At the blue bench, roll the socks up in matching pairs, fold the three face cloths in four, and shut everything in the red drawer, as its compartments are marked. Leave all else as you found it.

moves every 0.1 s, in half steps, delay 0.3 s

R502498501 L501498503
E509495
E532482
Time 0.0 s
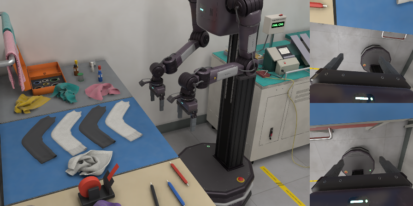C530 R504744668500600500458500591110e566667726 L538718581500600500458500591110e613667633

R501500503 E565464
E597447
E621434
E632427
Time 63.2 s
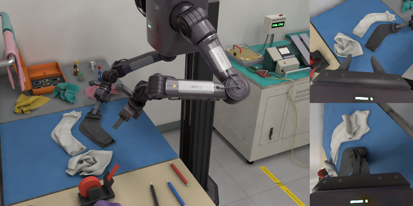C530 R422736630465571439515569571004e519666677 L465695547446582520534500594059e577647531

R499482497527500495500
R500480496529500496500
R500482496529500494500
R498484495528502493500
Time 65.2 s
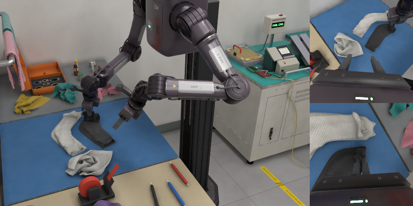C530 R420728617486592537520466592004e468667677 L465696547446582520534500594059e577647531

R501498498515500496500
R502498501
hold
hold
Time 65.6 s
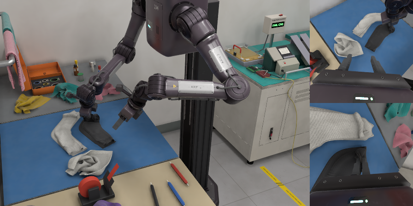C530 R419728615490585552518450585004e463665667 L465696547446582520534500594059e577647531

hold
hold
hold
hold
hold
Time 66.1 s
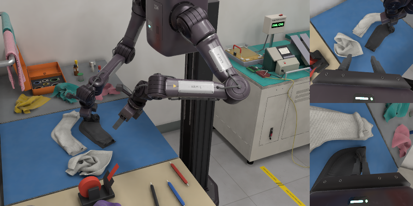C530 R419728615490585552518450585004e463665667 L465696547446581520534500594059e577647531

R499504493510498498500
R499510484520494496500
R496512476521492497500
R496514476521492497500
R497510483521492497500
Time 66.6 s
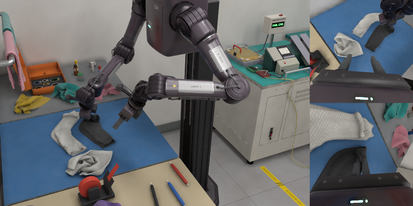C530 R419730613490581558516444581004e461663661 L465695548445582520534500594059e577647531

R498504490521492497510
R499500497512496497506
R501496503503498499511
R502496510
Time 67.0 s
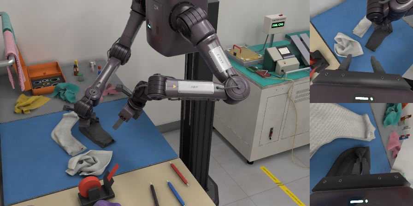C530 R418732609488570570509430571004e459657646 L465696547446582520534500594059e577647531

R502496510500500500510
R501494507
R501492503497500501500
R501490494495498502500
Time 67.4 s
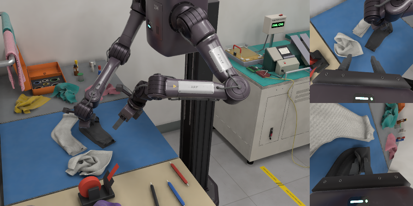C530 R418732609488569571508429570020e459657646 L465696548446582520534500594059e577647531

R499488484491496500504
R496484480488496501500
R496482480486496502506
R497480488479496501500
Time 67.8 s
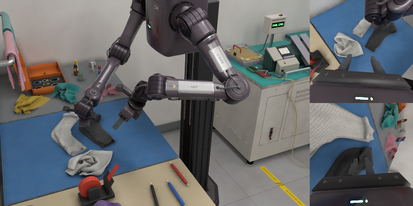C530 R418730607486572569508432573024e459658647 L465696547445581520534500594059e577647531

R500478496471498502507
R502476505466498502500
R503476508466498502506
R503476508468498503500
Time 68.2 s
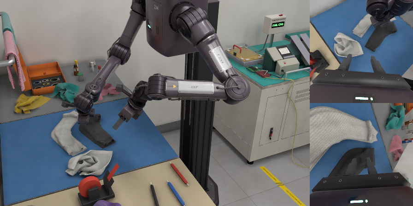C530 R417726604484581556507445583037e460661655 L465696547446581520534500594059e577647531

R503478508468498503507
R502484510468498503500
R503490512466498502504
R504494515466498502500
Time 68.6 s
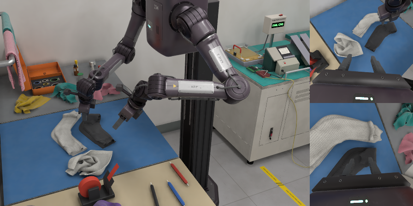C530 R417720605481593533506468595050e465666670 L465696547446581520534500594059e577647531

R503500517468500502503
R505502518470500503500
R506502520468500503505
R505502522469500501500
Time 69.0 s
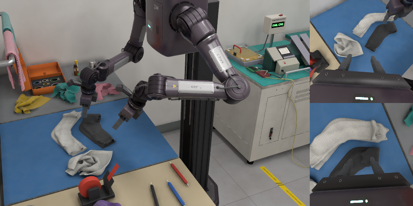C530 R418719608480598508505493600057e477669680 L465696547445581520534500594059e577647531

R504502524469500501504
R504502524470500503500
R505504522472500502500e589488452
R504502515482502500500e544492472
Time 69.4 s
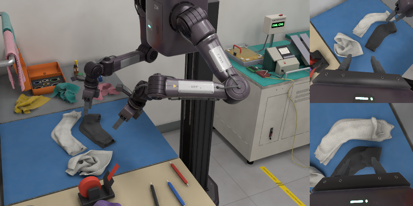C530 R418720612479596484505518598066e498670681 L465696547445581520534500594059e577647531

Re499500506
R498500504500500500500e479506526
Re474506527
R501500503500500500504e475504526
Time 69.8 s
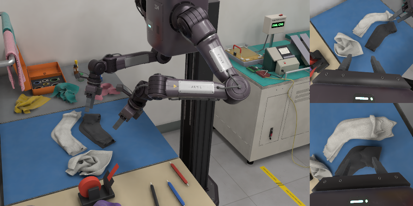C530 R419720615478593471505531595066e509669676 L465696547445581520534500594059e577647531

R503498504488500501500e504498500
R503498508475500501500
R505498509479500501500
hold
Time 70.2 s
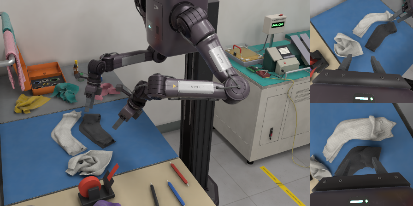C530 R419720615477593470505532595066e505670681 L465696547446582520534500594059e577647531

hold
hold
hold
hold
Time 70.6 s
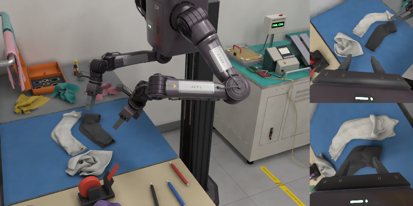C530 R420720616477589460505542591070e511669675 L465696547445581520534500594059e577647531

R508508517494504499496
R512518535488508501500
R516526545486510502500
R515528547486512502500
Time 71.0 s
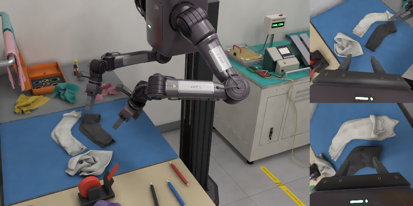C530 R420721617476588459506544590070e513668675 L465696547446582520534500594059e577647531

R512528539486512502496
R509526528486510502500
R505526513491506500496
R500526500496502500500
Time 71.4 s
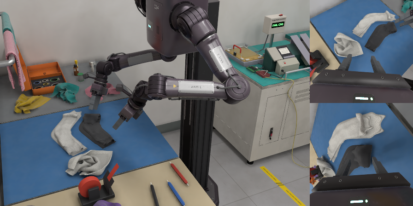C530 R423727627471583452512553584062e520666676 L465695548445581520534500594059e577647531

R497522492497500501496
R499518488496500500500
R499508484492500503496
R498504477488500503500
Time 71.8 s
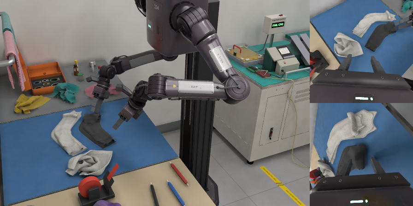C530 R423733627470580448514557581054e520666677 L465696547446582520534500594059e577647531

R495502473486500502496
R494504471486500502500
R495506482488500503496
R497508492
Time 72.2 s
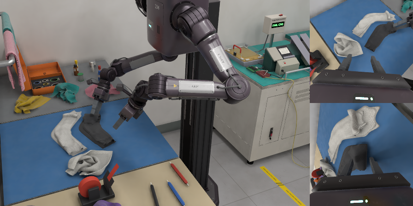C530 R423733624469576443514563576046e519666675 L465695548445581520534500594059e577647531

R497510501492500503496
R497512501
R498512504495500502496
R498514504495500502500
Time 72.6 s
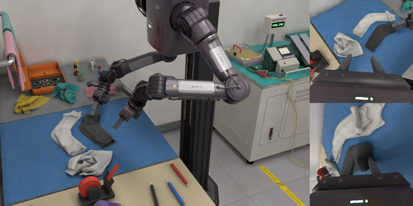C530 R423734622468572438513568572038e518666675 L465695547445581520534500594059e577647531

R497512501496500500496
hold
R496508498500500500496
hold
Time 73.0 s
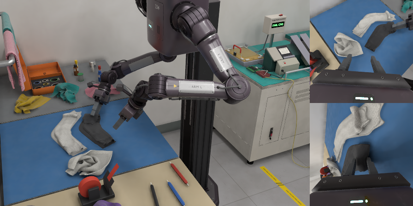C530 R423734622467569436512571570028e518667675 L465695548445581520534500594059e577647531

R495506496499500502496
hold
R496502498499500502496
hold
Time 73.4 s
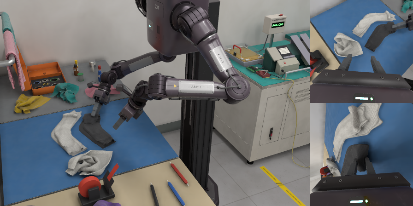C530 R423735622468570436513570570020e518667675 L465695548445581520534500594059e577647531

R497500501499500502496
hold
R501498503500500500497
hold
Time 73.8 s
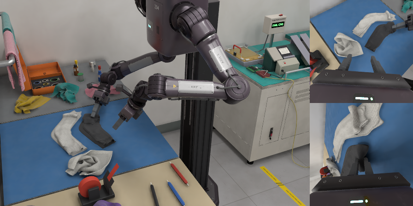C530 R422736622468569435512571570013e517667675 L465696547446582520534500594059e577647531

R501500503500500500497
hold
R501500503
hold
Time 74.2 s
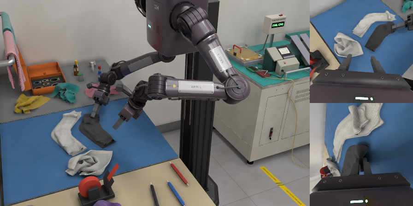C530 R422736622468569435512571570010e517667675 L465695547445581520534500594059e577647531

R501500503500500500497
R501500503500500500505
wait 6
R499496502513500500500
R497490501526500497500
R497486501531500495500
R496482498531498495500
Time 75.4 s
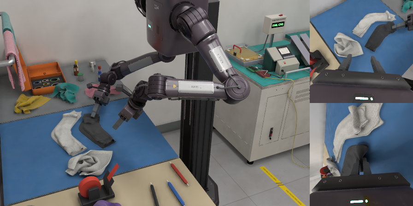C530 R422736622468570436512570571009e518667675 L465696547445581520534500594059e577647531

R495482497529498494500
R495484497529498496500
R496488498530498497500
R499490497530496497500
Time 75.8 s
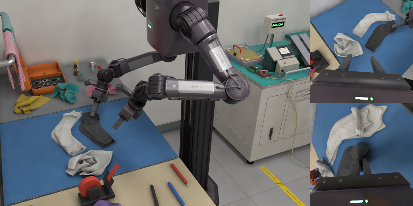C530 R421732621471584454513551585009e517667676 L465696547445581520534500594059e577647531

R500490496528496498500
R498490495529496498500
R498492495530496497500
R498494495529496496500
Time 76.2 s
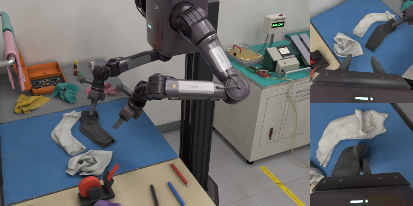C530 R421730620475592471513533594009e512668682 L465696547445581520534500594059e577647531

R499494493529496496500
R502494492530496497500
R501494494530496497500
R501496494530496497500
